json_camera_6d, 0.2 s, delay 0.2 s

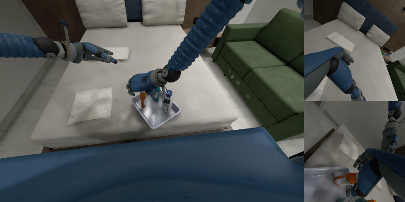R -63 -50 752, -1 24 97, -99 -14 3, 100, tips 26 12 198, 37 139 200, 7 137 200, -22 136 194. L -258 -279 714, 83 14 54, 41 51 -76, 154, tips 26 17 196, 37 -167 199, 7 -168 200, -22 -169 194. Camera 733, 0 -59 -81
{"right": {"position": [-0.063, -0.050, 0.752], "rotation": [-0.137, 0.962, -0.237, -0.991, -0.135, 0.025], "gripper": 0.100, "thumb": [0.026, 0.012, 0.198], "index": [0.037, 0.139, 0.200], "middle": [0.007, 0.137, 0.200], "ring": [-0.022, 0.136, 0.194]}, "left": {"position": [-0.258, -0.279, 0.714], "rotation": [0.382, -0.847, -0.371, 0.406, 0.514, -0.756], "gripper": 0.154, "thumb": [0.026, 0.017, 0.196], "index": [0.037, -0.167, 0.199], "middle": [0.007, -0.168, 0.200], "ring": [-0.022, -0.169, 0.194]}}

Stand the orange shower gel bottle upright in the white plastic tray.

{"right": {"position": [-0.046, -0.118, 0.673], "rotation": [-0.136, 0.961, -0.240, -0.991, -0.133, 0.030], "gripper": 0.105, "thumb": [0.026, 0.010, 0.198], "index": [0.037, 0.141, 0.200], "middle": [0.007, 0.141, 0.200], "ring": [-0.022, 0.140, 0.194]}, "left": {"position": [-0.259, -0.279, 0.714], "rotation": [0.382, -0.847, -0.371, 0.408, 0.514, -0.754], "gripper": 0.154, "thumb": [0.026, 0.017, 0.196], "index": [0.037, -0.167, 0.199], "middle": [0.007, -0.168, 0.200], "ring": [-0.022, -0.169, 0.194]}}
